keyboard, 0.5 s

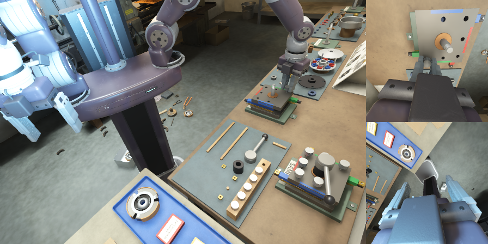R -349 283 340, 0 100 0, -99 0 -12, 94. L 339 511 695, -1 100 0, -59 -1 81, 20. Base. Camera 613, -11 67 74, 99 16 0

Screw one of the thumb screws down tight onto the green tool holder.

L> s1 e27 z15
